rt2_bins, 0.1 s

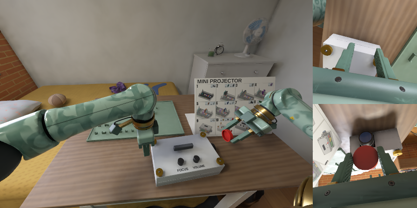R 335 -457 907, 22 59 -77, -96 29 -5, 48. L 437 -121 912, -1 1 -100, 97 -26 -1, 40. Base. Head -27 35. Camera 191 -41 1284, 73 -37 -57, -45 -89 0

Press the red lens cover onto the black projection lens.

0 128 128 127 129 130 128 167 128 128 127 127 128 126 161 128 128 128 128 128
